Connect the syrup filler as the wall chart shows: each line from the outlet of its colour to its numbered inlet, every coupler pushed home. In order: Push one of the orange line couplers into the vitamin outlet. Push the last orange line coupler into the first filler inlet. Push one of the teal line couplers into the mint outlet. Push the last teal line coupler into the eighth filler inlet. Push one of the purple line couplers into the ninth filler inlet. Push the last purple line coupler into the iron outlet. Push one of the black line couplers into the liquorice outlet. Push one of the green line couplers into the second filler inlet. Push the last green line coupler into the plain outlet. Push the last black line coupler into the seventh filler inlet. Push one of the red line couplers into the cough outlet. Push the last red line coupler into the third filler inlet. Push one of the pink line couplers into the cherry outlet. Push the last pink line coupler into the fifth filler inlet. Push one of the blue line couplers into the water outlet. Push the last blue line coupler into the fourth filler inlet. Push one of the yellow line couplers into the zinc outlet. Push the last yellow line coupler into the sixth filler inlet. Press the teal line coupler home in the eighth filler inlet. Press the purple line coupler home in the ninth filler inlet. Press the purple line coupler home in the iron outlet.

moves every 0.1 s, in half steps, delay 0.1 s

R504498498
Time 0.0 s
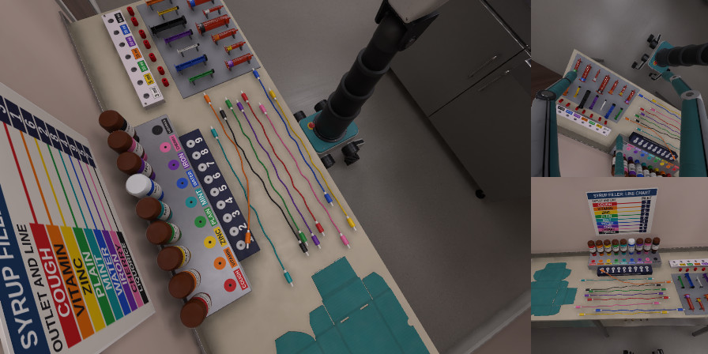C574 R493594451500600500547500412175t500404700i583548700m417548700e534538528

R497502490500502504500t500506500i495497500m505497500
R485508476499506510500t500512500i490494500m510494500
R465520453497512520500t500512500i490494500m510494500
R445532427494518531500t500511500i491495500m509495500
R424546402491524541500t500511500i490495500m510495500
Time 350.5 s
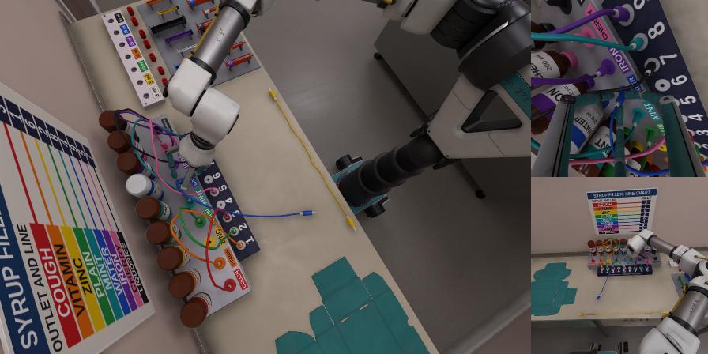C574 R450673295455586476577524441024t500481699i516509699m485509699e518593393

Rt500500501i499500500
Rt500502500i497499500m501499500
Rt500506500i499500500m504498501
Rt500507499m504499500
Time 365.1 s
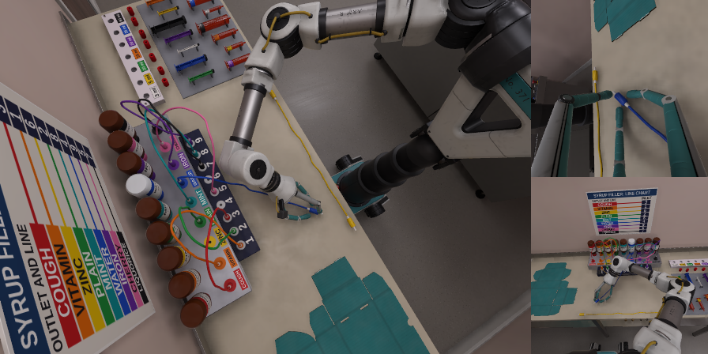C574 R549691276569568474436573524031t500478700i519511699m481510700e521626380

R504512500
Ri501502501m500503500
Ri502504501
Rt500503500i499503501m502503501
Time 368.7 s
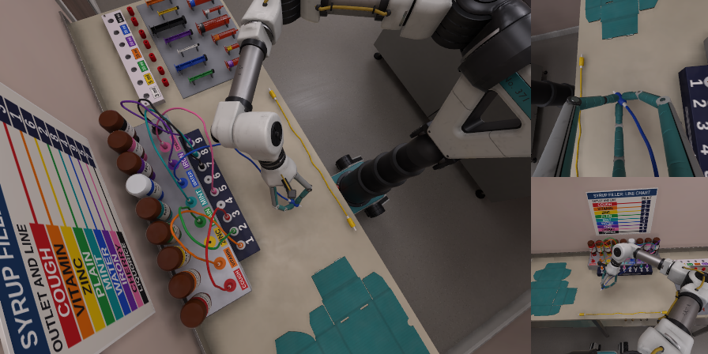C574 R528672280531590469406533501009t500492698i511506699m489505699e519609390

R376478524500452623500t500506498i481493492m520495492
R379492520509454618500
R383500511518460604500m520495493e495466496
R387506502521468589500i481493493m519495493
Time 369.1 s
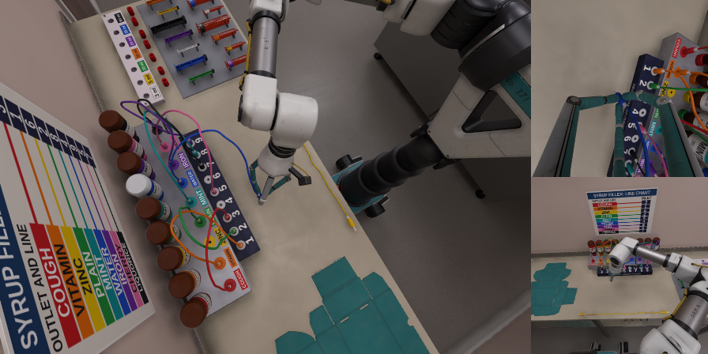C574 R503669285473591469411464473009t500493697i511506699m489505699e519598395

R397512490517478566500
R411516482513486545500t500505499
R429512477i480493492m520496492
R444510476
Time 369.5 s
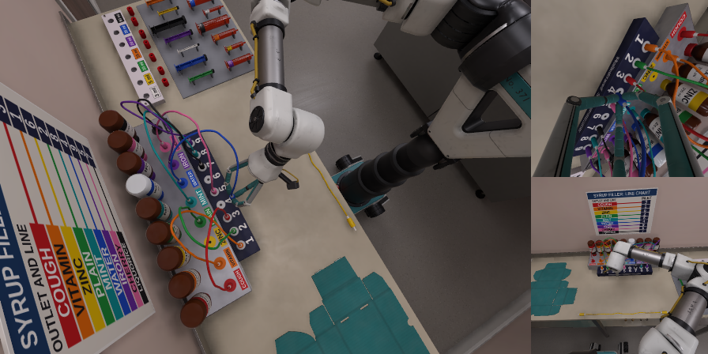C574 R486671283450582472428443461009t500492698i511506699m489505699e517597390

R462504480t500510496i482490493m517491493
R475502486
hold
R495498496
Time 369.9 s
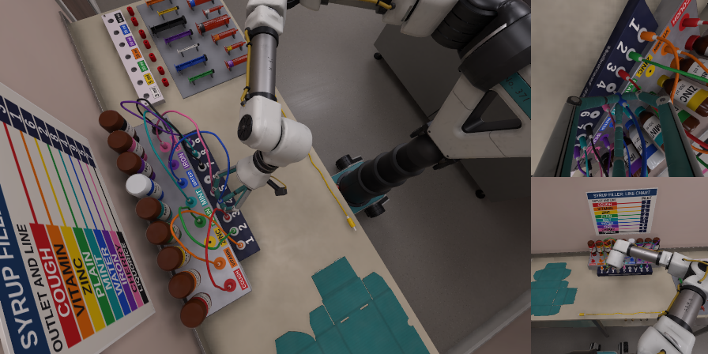C574 R481672280449581472429442460008t500493697i511505699m489505699e517597388

hold
hold
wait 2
R504506498502500499500
R504512500
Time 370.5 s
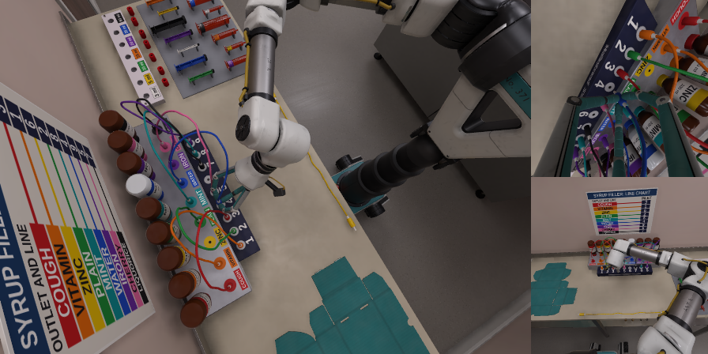C574 R480672280449581472429442460008t500493697i511505699m489505699e517597388

R504518500504500498500
R503520501504500498500
R502518499
R502516499
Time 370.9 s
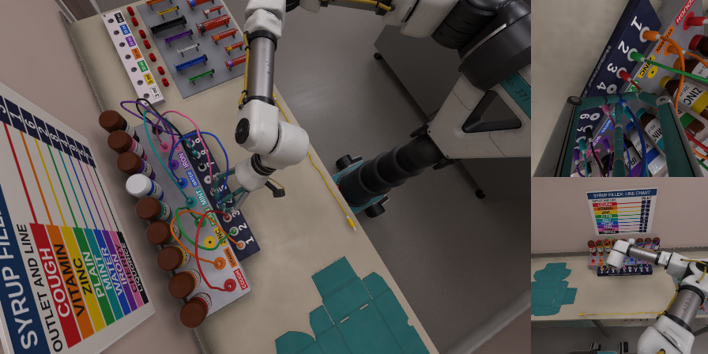C574 R480674280449582473429443460008t500493697i511505699m489505699e516598387

R504514498
R504512498
hold
hold
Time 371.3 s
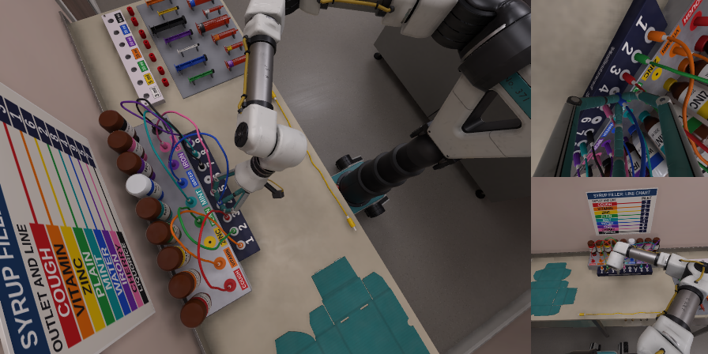C574 R480677280450582474428443459007t500494697i511504699m489504699e516599386

R502500499
hold
hold
R502506499t500510496i479490491m521490491
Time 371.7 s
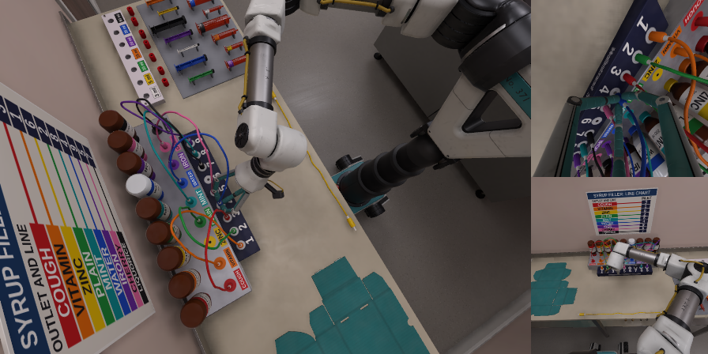C574 R480677280450582474428443459007t500494697i511504699m489505699e516600386

R502512499t500515494i474487488m526487488
R502512499i473486488m527486488
R502510499
Rt500508497i480490492m520490492
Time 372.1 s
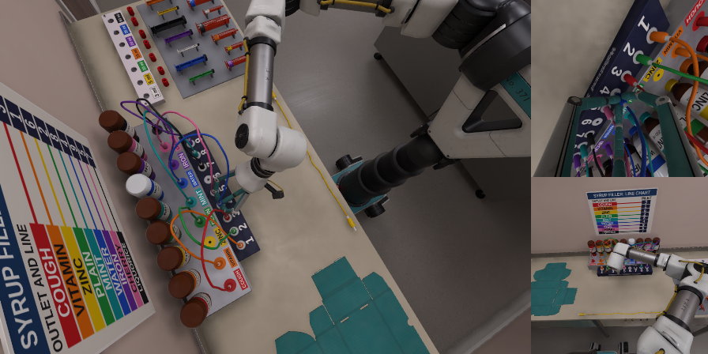C574 R480679280450582474428443459006t500496696i511504699m489505699e516600386

R502502499t500496501i494498497m507498497
R498494496t500488503i503504500m497503500
R494486494499502498500t500487504i504504501m496504501
R492478493t500490502i504505501m496504501
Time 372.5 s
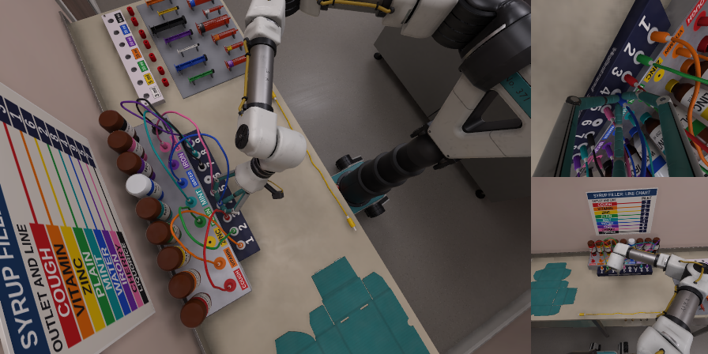C574 R480679280450582474428443459011t500491697i512505699m488505698e516600386

R492472493497504499500t500497500m497504501
R494478494i503504501
Rt500501500m498502501
R501492497
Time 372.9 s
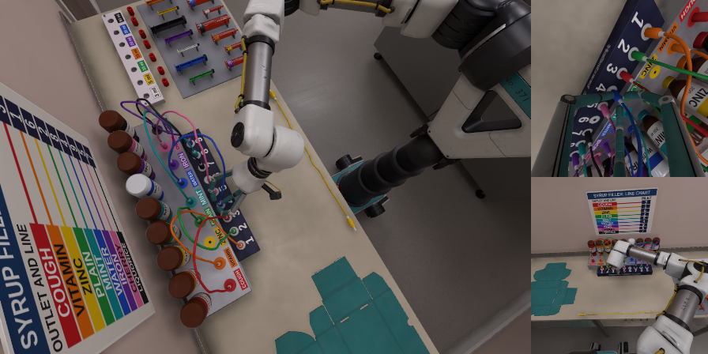C574 R479676279450582474427443461023t500482699i515509699m484510699e516599386

Rt500499500i498500500m501499500
Ri495497500m505497500
Rm505496500
Ri495497500m505497500
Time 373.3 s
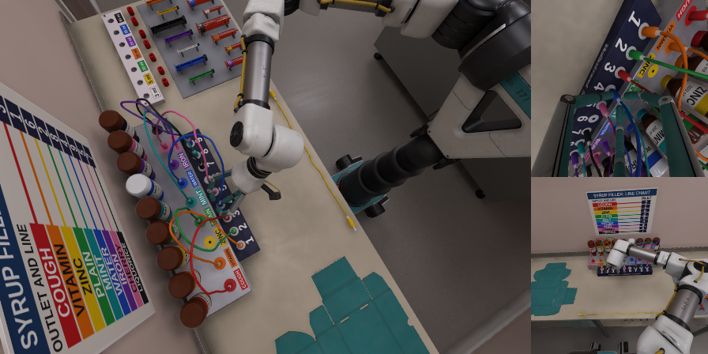C574 R478675279450582474427443461022t500480699i513508700m485509700e516599385

Ri495497500m505497500
Ri495497500m505497500
Ri495497500m505497500
Ri499499499m505497499
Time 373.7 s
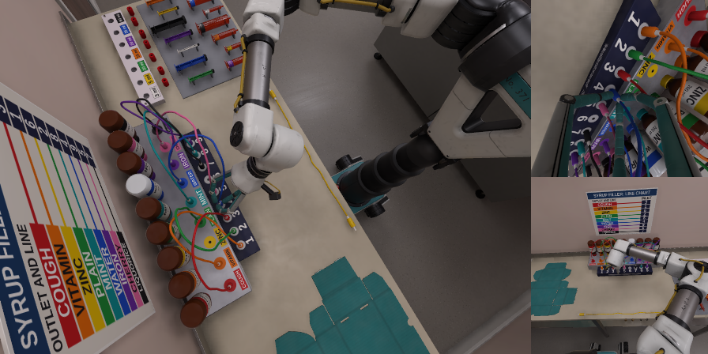C574 R478675279450582474427443461012t500480699i507504700m492505700e516599385

Rt500504499i494497497m506496497
Rt500513496i484491492m516491492
Rt500520493i475486488m524486487
Rt500515495i480489491m519489491
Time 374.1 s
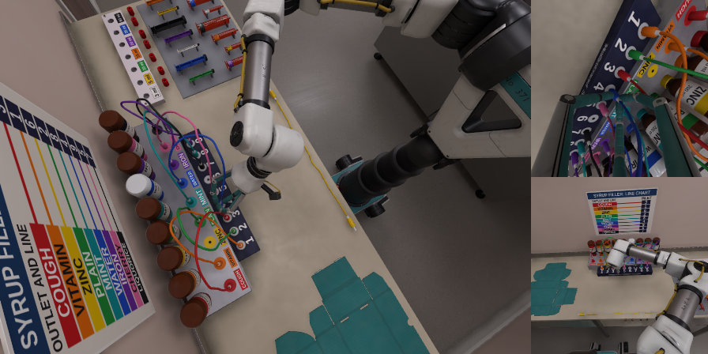C574 R478675279450582474427443461007t500482699i505503699m495503699e516599385

R504500498
R504506500
R507512501
R507520501t500515495i480488490m520488490
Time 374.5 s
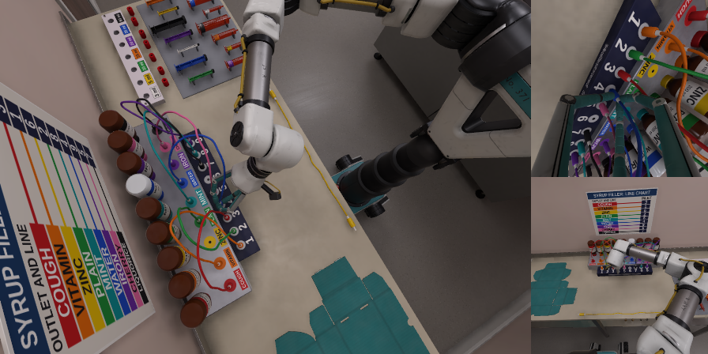C574 R478675279450582474427443461006t500483698i504504699m496504699e516599385

R505526502t500517495i477486489m522486489
R506528503t500518494i475484487m525484487
R507530505t500519493i474482486m526482486
R509524504
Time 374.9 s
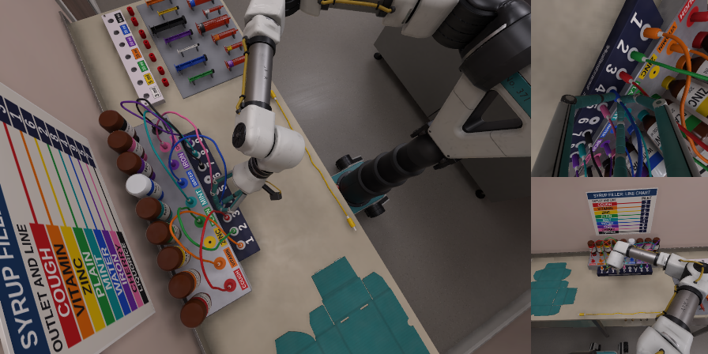C574 R479677279449582473428443462006t500485698i503506699m496506699e516600386

R510522506501500497500
R512520505
R514520504
R510518501
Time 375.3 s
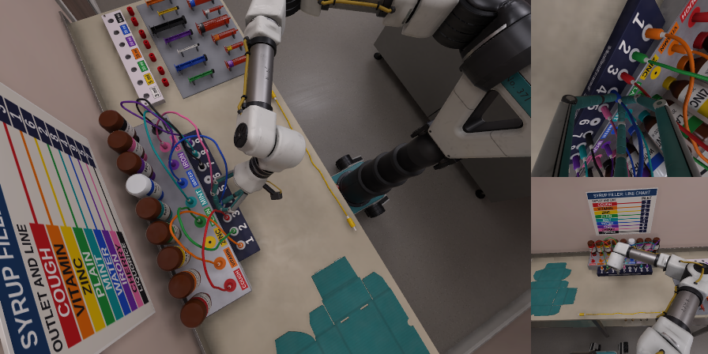C574 R479678279449581473428442462006t500488697i503508699m496507699e517600386

R507514501
R505508502
R505502502
R505500502
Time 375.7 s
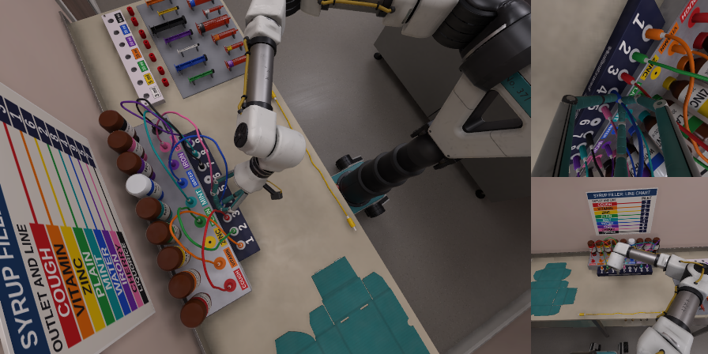C574 R479677279449582473428442462006t500488696i503508699m496508699e517600386

hold
hold
hold
R507498501
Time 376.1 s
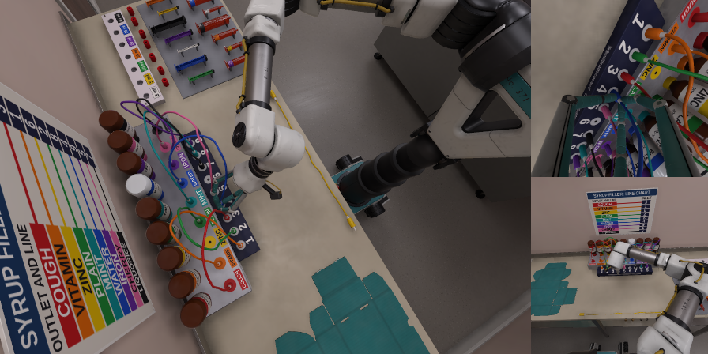C574 R479677280450582473427443462005t500488697i503507699m496507699e516600386

R507496501t500515495m525481486
Rt500510497i484486491m516486491
R507496501t500500501i501496497m499496497
Rt500494502i513503500m488503500
Rt500493502i515504500m486504500
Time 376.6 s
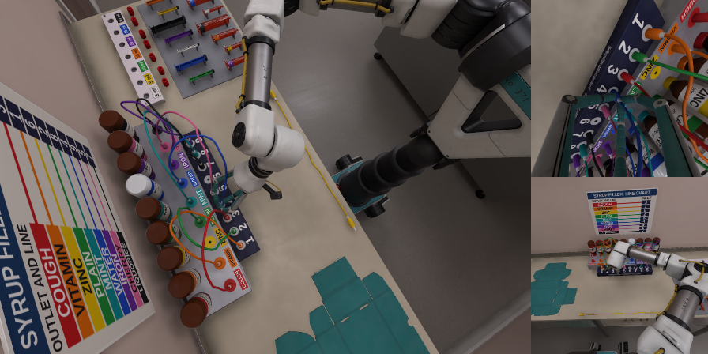C574 R479677280450582473427443461010t500485698i507507698m492507698e516600386

Rt500493502i514505502m487505502
Rt500497501i509504501m494503501
Ri506503501
Rt500501499
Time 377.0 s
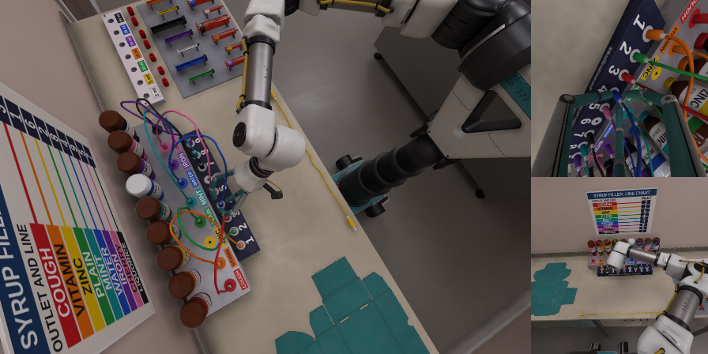C574 R480677280450583474427444461030t500479700i520510699m481511699e516600386

R508490502
R517482507i502502501
R534464516i501501500
R552448524t500498500i502502500m497501500
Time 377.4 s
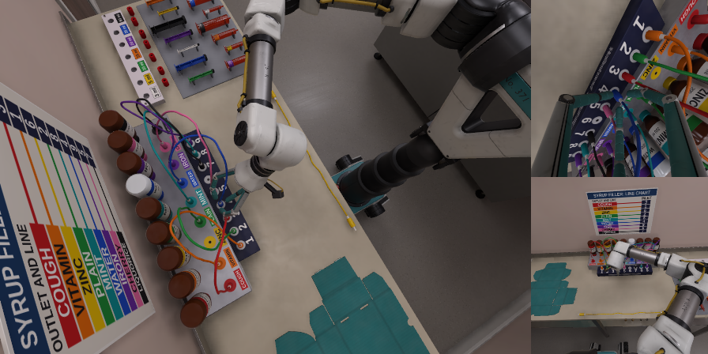C574 R481675281450582473427443462031t500480699i521512700m481511700e517599387

R574432535m498501500
R594426540498502496500i499500500m500501500
R620432545489510488500i498499500m501500500e519474556
R643446546479520477500e523482563
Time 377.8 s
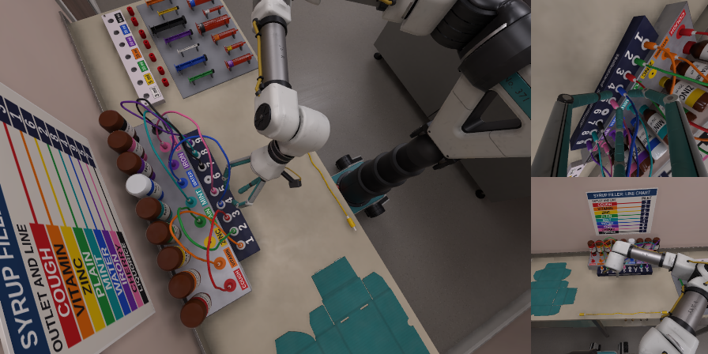C574 R492666286450582473427443462034t500478699i521512700m480512700e518596392

R654474542466534462500i499499500e529502571
R655498535455546447500e536516579
R648520518450556429500
R640536502447566415500
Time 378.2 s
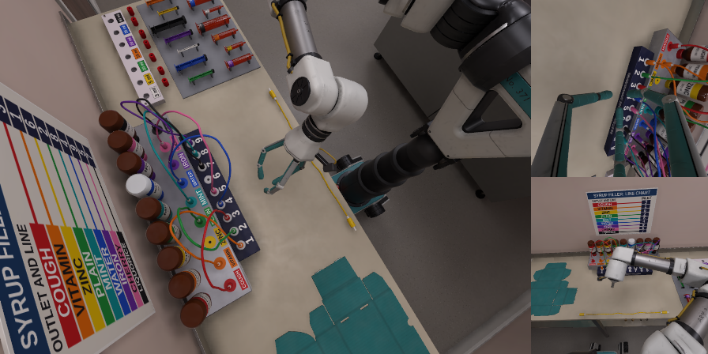C574 R515662292462586465412455486033t500478699i520511700m480512700e521595401

R634546482450572404500
R633552469453576396500
R638556457462576391500
R644558452471574388500
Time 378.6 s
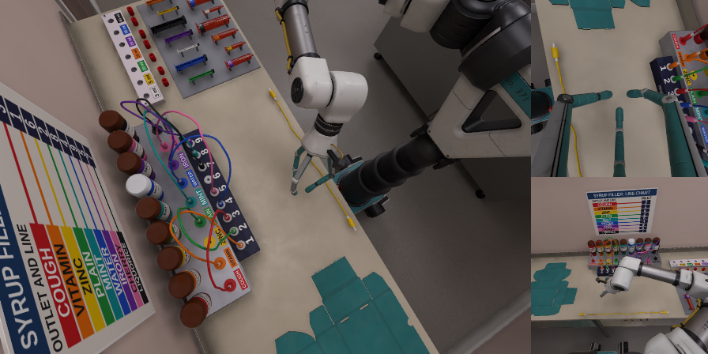C574 R541671288494586449407513533033t500478699i520511700m480512700e527605410

R646560451482568391500
R643560450490560397500e515574490
R630554455495550412500
R611546461499540426500
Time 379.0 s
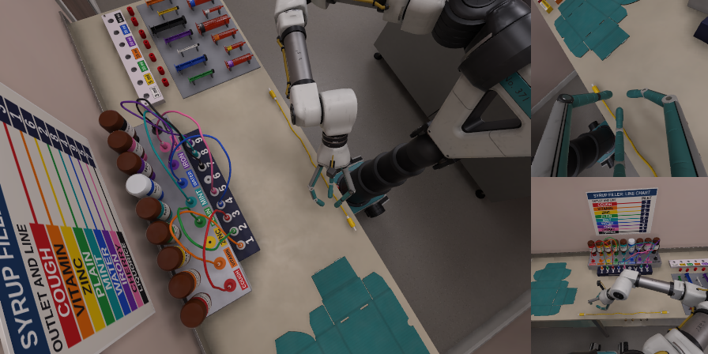C574 R564680280521577440444560557033t500478699i520511700m480512700e529616408

R581532472502526449500
R552520483501516468500
hold
hold
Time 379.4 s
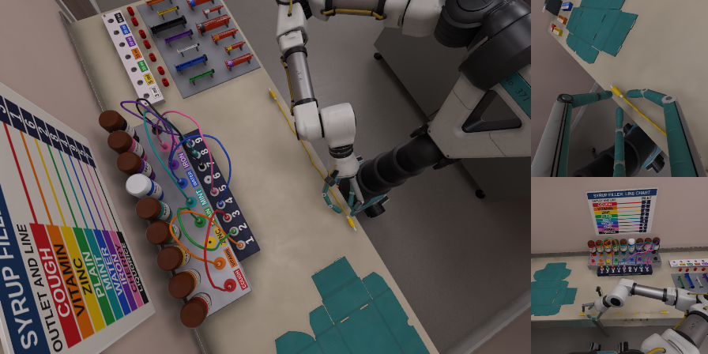C574 R575684276531572438467570563033t500478699i520511700m480512700e530623406

hold
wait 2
R507500492
R511502483
R517508468
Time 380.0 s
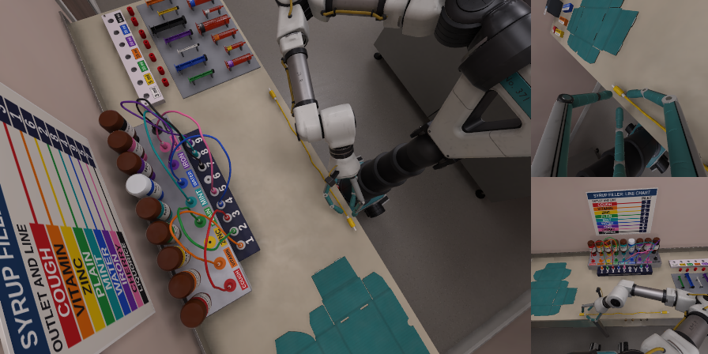C574 R576684276532571437467570563033t500478699i520511700m480512700e530624405

R522516461
R522524461500498500500
R519530467
R514532479
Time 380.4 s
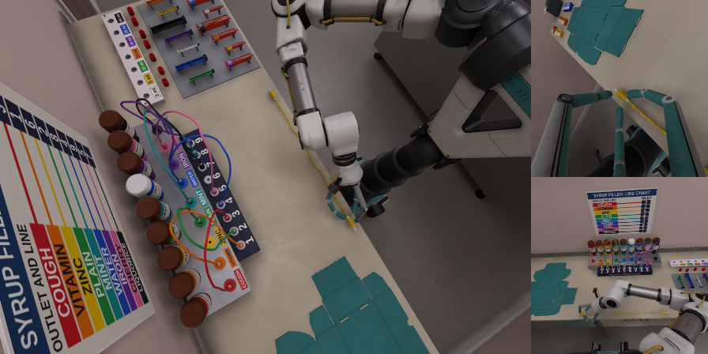C574 R578686271532571437467570563033t500478699i520511700m480512700e529627400

R509532488
R504526495
R504520498
R504512498
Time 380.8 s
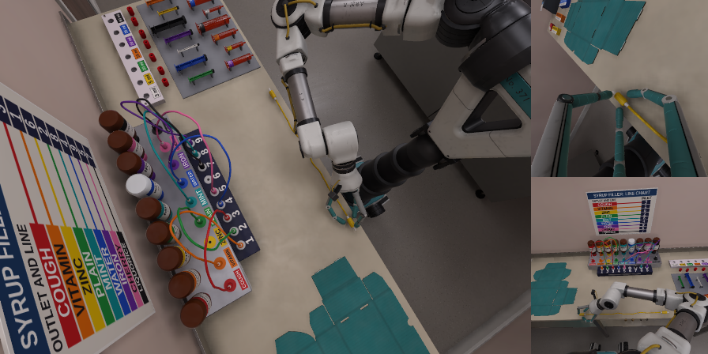C574 R579691268533571438467570563032t500478699i520511699m480511699e529630397

hold
R504508498i500504501m500504501
Rt500501500i498503501m502503501
Rt500504500i496501501m504501501
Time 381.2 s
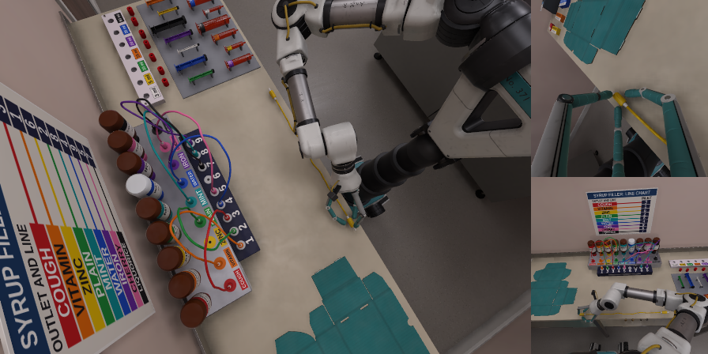C574 R579692268532571437467571563029t500478699i519507699m481507698e529631397

Ri496501501
Rt500504501i496501501m504501501
Rt500504501i496501501m504501501
Rt500504500i495501501m504501501
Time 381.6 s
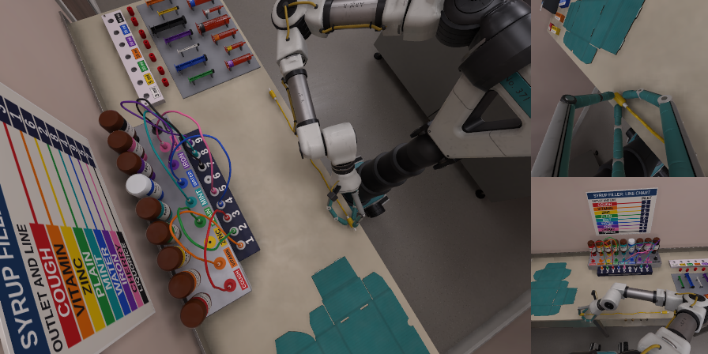C574 R579692268532571437467571563019t500483700i514505699m486505699e529631397

Rt500506500i495501501m504501501
Rt500503499i497502500m503502500
Rt500507497i490498496m510498496
Rt500512495i484494493m516494493
Rt500513495i482493492m518493492
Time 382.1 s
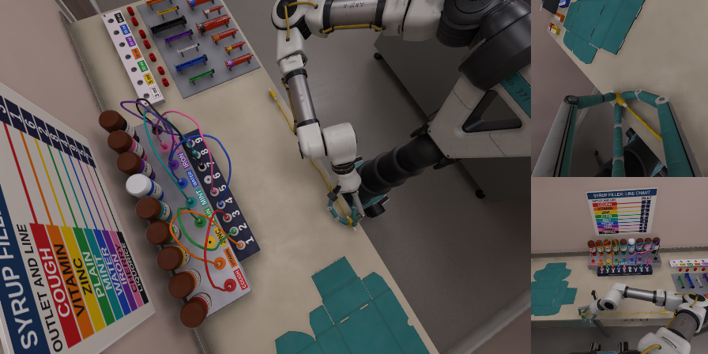C574 R580692268533571437467571563012t500487699i512503699m488504699e529631397

R503496501m517493493
R502492504
R500482504t500510497
R499472507i482493493m518493493
R499460507e494474514
